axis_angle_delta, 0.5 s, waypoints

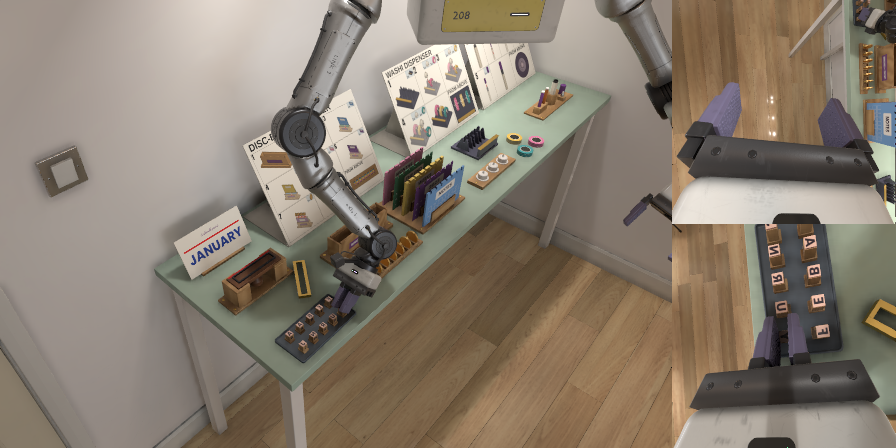R 367 -324 37, 54 -51 -67, -69 -73 0, 13. L 442 286 299, 28 -67 -68, -82 -54 19, 94. Camera 1208 -382 1024, -75 4 -66, 5 100 0

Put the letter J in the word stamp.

right position: -0.4 -1.3 4.5; rotation: -0.75 -0.63 -0.20 0.1; gripper: 0.0
left position: 0.0 0.0 0.0
